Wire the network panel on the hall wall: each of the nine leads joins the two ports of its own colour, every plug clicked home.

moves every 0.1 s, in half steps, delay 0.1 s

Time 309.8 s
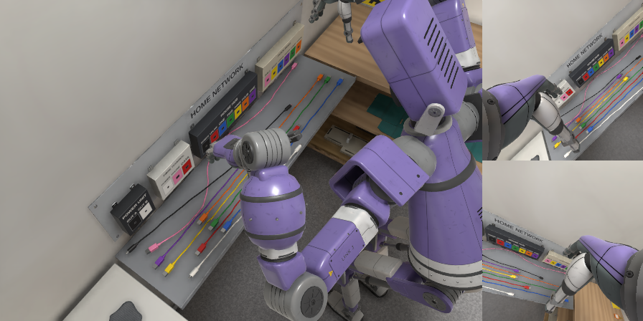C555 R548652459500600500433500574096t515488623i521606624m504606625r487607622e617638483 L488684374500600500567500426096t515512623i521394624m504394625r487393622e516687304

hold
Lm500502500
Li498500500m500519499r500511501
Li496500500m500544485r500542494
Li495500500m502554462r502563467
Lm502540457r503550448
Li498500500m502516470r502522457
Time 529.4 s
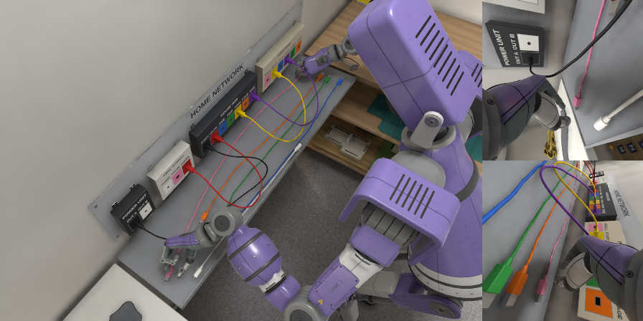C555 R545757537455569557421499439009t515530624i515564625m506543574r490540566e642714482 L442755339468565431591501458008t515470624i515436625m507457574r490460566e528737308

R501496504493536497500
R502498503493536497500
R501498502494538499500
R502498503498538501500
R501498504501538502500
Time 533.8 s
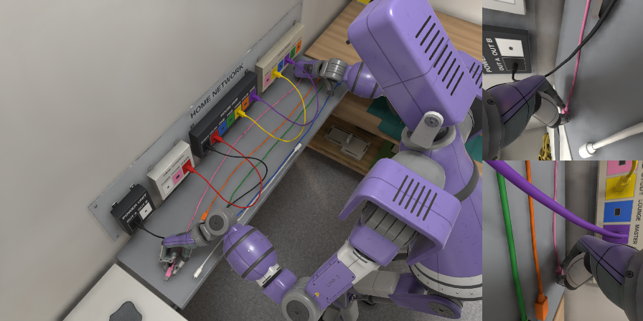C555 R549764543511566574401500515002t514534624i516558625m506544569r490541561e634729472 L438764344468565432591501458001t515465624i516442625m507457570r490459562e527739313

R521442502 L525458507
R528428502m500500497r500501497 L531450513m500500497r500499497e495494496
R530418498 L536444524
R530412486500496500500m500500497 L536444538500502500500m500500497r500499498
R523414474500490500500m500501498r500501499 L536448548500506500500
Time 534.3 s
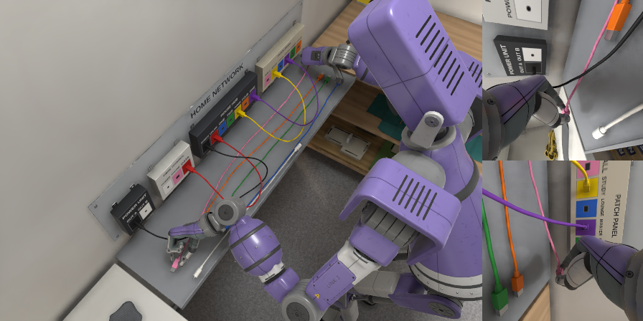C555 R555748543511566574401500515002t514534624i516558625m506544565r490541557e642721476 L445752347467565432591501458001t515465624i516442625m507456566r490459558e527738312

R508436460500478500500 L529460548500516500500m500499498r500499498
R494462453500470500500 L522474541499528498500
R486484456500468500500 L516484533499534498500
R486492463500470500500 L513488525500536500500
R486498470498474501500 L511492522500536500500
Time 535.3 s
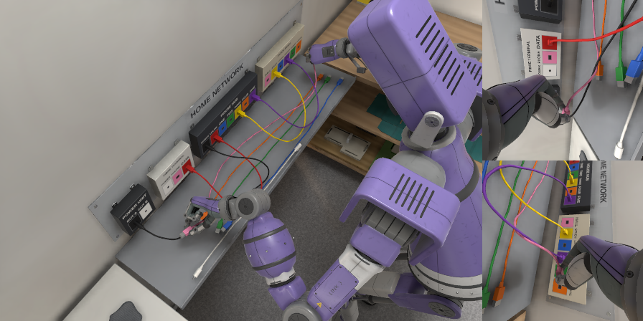C555 R552733525478565572404499472002t515534624i516558625m506545563r490543556e657701481 L453741364438565456557500418002t515465624i516442625m507455563r490457555e527733303

R487500475500476500500 L508492519500534500500
R488500476500478500500 L507492517500532500500
R489502478500480500500 L506494515500530500500
R492500481500484500500 L504496512500524500500
R496500491 L503498508
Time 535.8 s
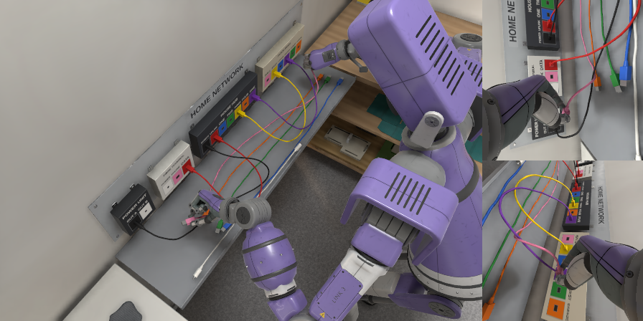C555 R548733518463565567412500452002t515534624i516558625m506545562r490543556e658694483 L455739370427565477530500405002t515465624i516442625m507455563r490457555e526726294

R498500497497496500500 L501498502502504499500
hold
R500500500500500500500
hold
R500500500
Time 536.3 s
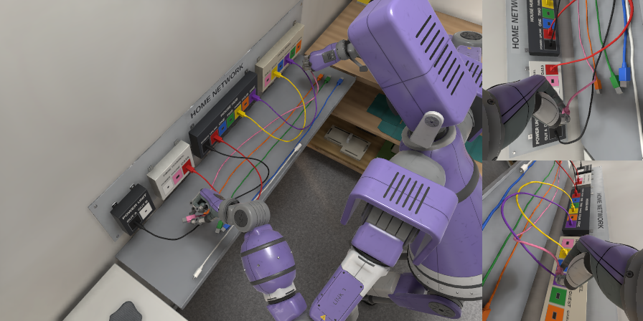C555 R547733517461566564414499449002t515534624i516558625m506545562r490543556e657693484 L455738371427565482525501403002t515465624i516442625m507455563r490457555e526724292

R499500498500498500500 L501500502500502500500
R496500491500490500500 L503498508500514500500
R492498481500482500500 L505494514500526500500
R487498475500478500500 L505492518500534500500
R486500473500476500500 L507494520500536500500
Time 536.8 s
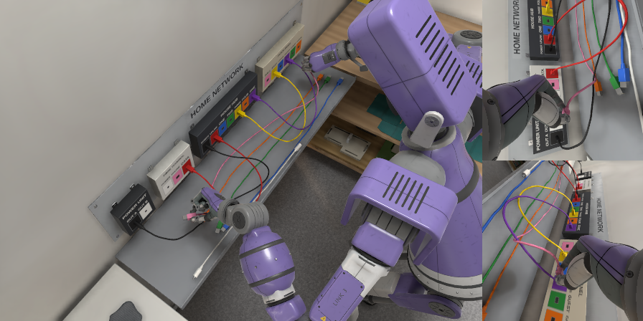C555 R546733515457566562418499443002t515534624i516558625m506545562r490543556e657692484 L456738373425565489515500401002t515465624i516442625m507455563r490457555e525721289

R485502472500474500500 L506494523500538500500
R486502473500474500500 L505494521499538498500
R486500473500474500500 L503492522499538498500
R485498472500474500500 L503494522500538500500
R484500474500474500500 L501496522502536499500
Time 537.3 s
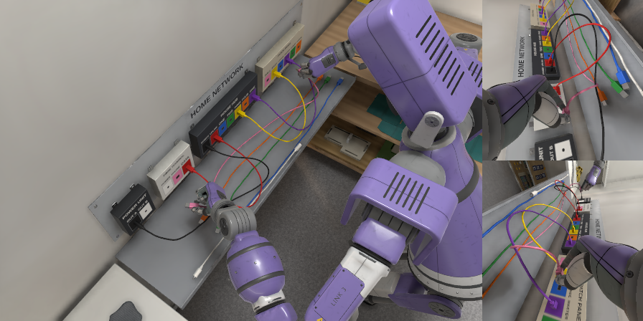C555 R542733507444565550433500426002t515534624i516558625m506545562r490543556e655696484 L458736380426566514481499402002t515465624i516442625m507455563r490457555e519706283

R483502475500474500500 L498496521502536499500
R479502478500474500500t504517494i502487495 L493496522500536500500
R477504477500474500500 L493498525500538500500
R468506479500476500500 L492502530500538500500
R456510479500476500500 L486504536502534499500
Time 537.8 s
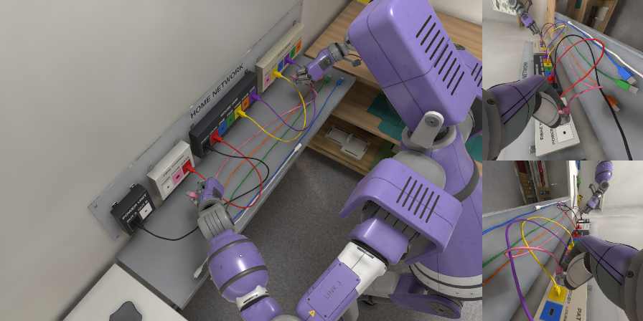C555 R536733500433565536453500412002t515534624i516558625m506545562r490543556e648704484 L457735386434565537451500413002t515465624i516442625m507455563r490457555e513700286

R448514488500482500500 L480506541500524500500
R446518499500490500500 L476510539500512500500
R455516509 L477512531
R468512510 L485510520
R485506506 L492504510500500500500
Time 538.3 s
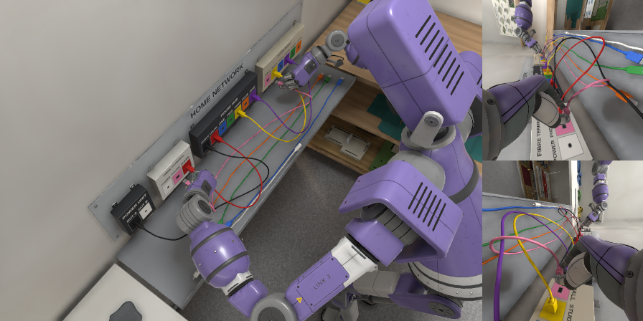C555 R524737497429565526465499406002t515534624i516558625m506545562r490543556e632713484 L452737396442565549436500424002t515465624i516442625m507455563r490457555e508710299

R494502502500500500500
hold
L500500500
L498500501
R497500502500502500500 L495500503
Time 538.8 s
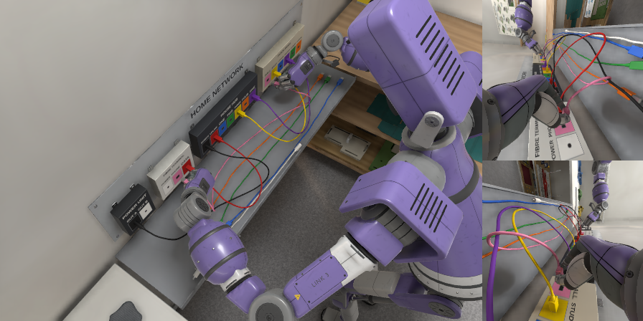C555 R522738498429565526465500406002t515534624i516558625m506545562r490543556e629713484 L451738398442565549436500424002t515465624i516442625m507455563r490457555e507711301

R492500506500504500500 L492500506500498500500
R489500508498504501500 L489500505500496497500
R487500506498506501500 L489500505502494496500
R487500506498506501500 L490498507
R489500508498506501500 L489498508502496499500
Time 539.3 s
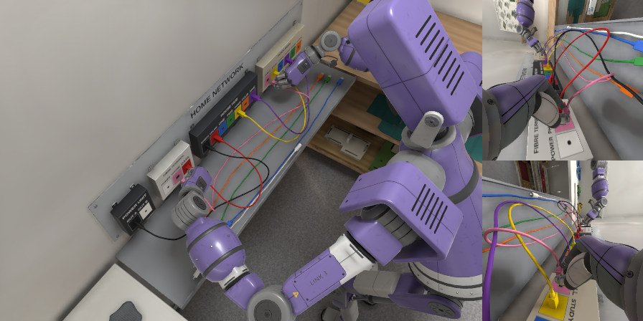C555 R519738500430565528462499408002t515534624i516558625m506545562r490543556e628714484 L449738399442566548438502422002t515465624i516442625m507455563r490457555e506712303

R489500508 L489500508
R490500507 L490500507
R492500506 L492500506
R492500506 L492500506
hold
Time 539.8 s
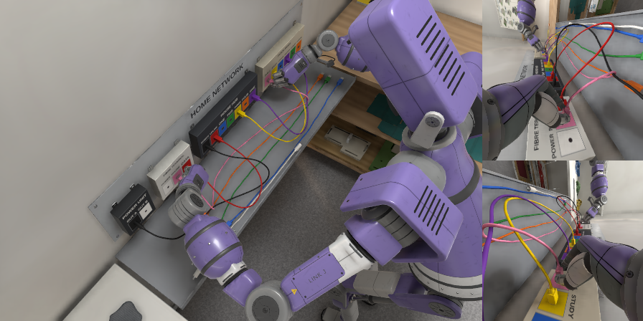C555 R517738501430565529460498408002t517535624i516558625m506545562r490543556e625714484 L447737401442566547439503421002t515465624i516442625m507455563r490457555e505712305

hold
hold
Rt503527488i505475488m500500501r500499501 L491502504t503471487i505528486m500500501r500500501
Rt505541477i508462477 L485502506t506457475i509540474
Rt506543473i510459473 L483504507t507455472i510543470
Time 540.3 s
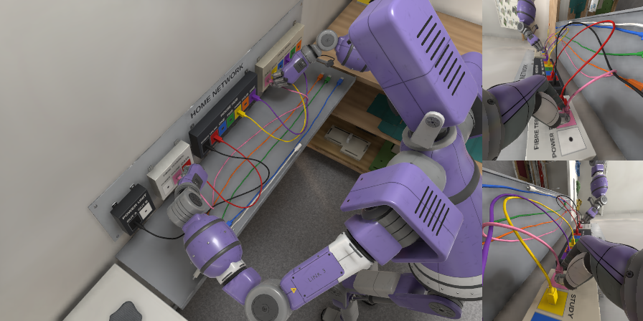C555 R517738502430565529460498408001t517536623i516558625m506545563r490543556e625714484 L446737401442566547439503421001t515464624i517442625m507455563r490457556e505713306

Rr500501499 L481504508m500500499
R492502506t505542474 L480502509t507457473i510545469
R488502511t505540475i510457472m500500499 L479502512t506458475r500499499
R485504513t504539476i510456471 L476504514
R485504513 L474504516t505459474i510547469
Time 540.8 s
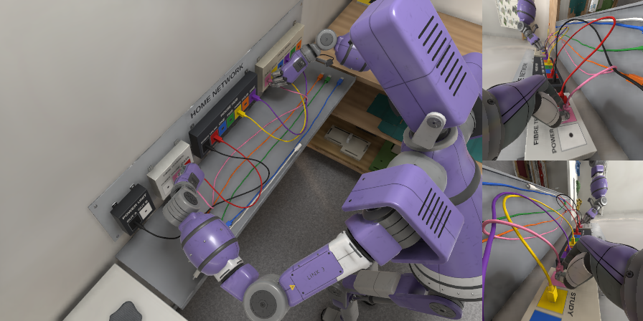C555 R516738502430565529460498408000t518539622i516560625m506545563r490543556e623714484 L444737402442567547438503421000t518460623i516439625m507455563r490457556e504713309

R482504515 L475506517
R478504518 L479506515
R477506519t502536478i510454469
R475506517
R477506516 L489506512
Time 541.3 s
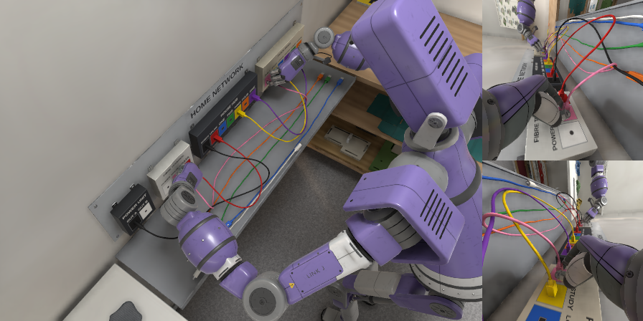C555 R514738504430565529460498408000t520542621i516563625m506545562r490543556e620714484 L443737402443567547438502422000t520459622i516437626m507455563r490456555e503713311

Rt502535478i510453471 L495504511
L495504511
hold
R485506503
R489506498
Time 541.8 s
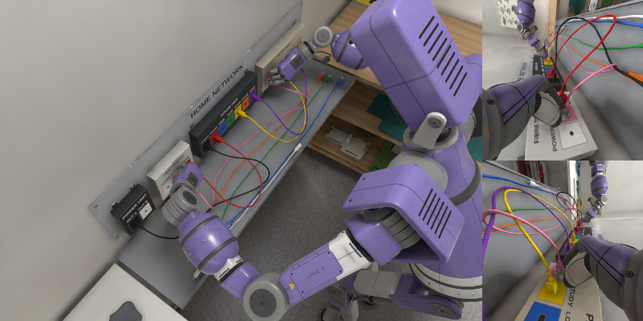C555 R514738505430566529461498408000t521544620i516564625m506545562r490543556e619714484 L443737402442566547439502421000t519459622i516438626m507455563r490456555e503713310

R489506498
hold
hold
R494502499500500500500t500519491i505473490 L496502505t501478490i505527489
R500500500t501500500i500499500 L498500501500500500500t500501500i500501500
R500500500500500500500t500499500i500501500 L498500501i500499500
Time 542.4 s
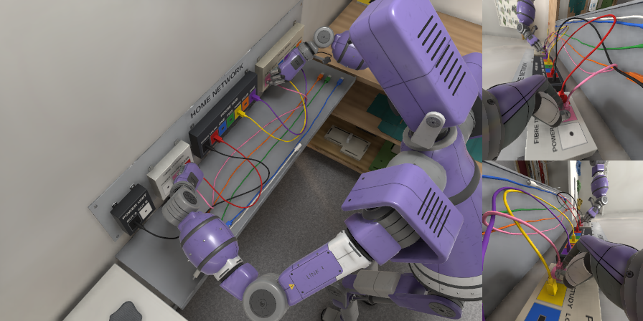C555 R515737505430565529460499408000t521542621i515564626m506545562r490543556e621714484 L443737402442566547439502421000t519460623i515438626m507455563r490456555e504713309

R502498499i500501499 L499498498t500501500i500498500
R513488491e521490505 L513488491t500501500i500498500
R526478482e539484507 L528478480500498500500t500502500
R541470471500506500500t496494502m500499511r500497510 L543472475498490501500
R545472466500512500500t495496502i501495499r500497509 L549470473498482501500t499504500i500501499m500501503r500501502
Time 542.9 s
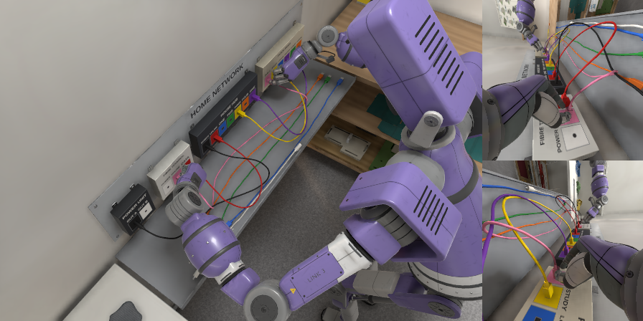C555 R518734502430565530460499408000t521541621i515566625m506545563r490543556e625712485 L446734399441566546440502420003t519463623i515434626m507455563r490456555e504711305

R540478470503518500500t496501500i502490498m500500505r500499504 L547478479500474503500t497505501i500502500m500501506r500501505
R530486476503522500500t497493502i500501501m500500504r500500503 L537488486500468503500t497505501i500502500m500501505r500501505
R521492481503524500500i499502502m500500502 L530494494500464503500t497503501r500501505
R517494483503524500500i499503501 L525494497498462504500m499501504r500501505e508500490
R516496484501526502500 L522494497498462504500t499501500r500501504e507518503
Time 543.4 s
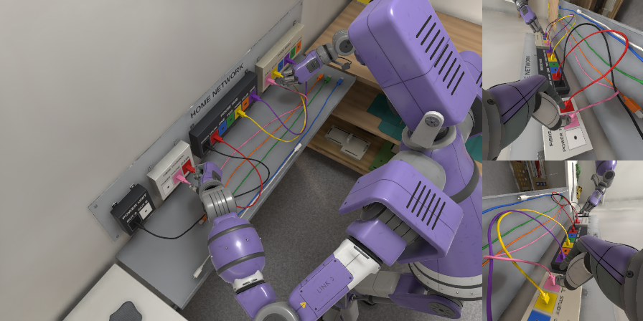C555 R527730496437564544443501417007t515532624i515564626m507543574r490540566e640707486 L456730394429565528463499407007t516469624i515436626m507457568r490458562e509705293

R516496484501526502500 L522496497500462503500m500501503r500501503
R515498482503526500500m500500501 L519496496501462504500m500500502
R515498482502526499500 L519498496499462506500
R514498485503528500500 L519498496498462504500
R514500485503530500500 L522500497498462504500m500499501
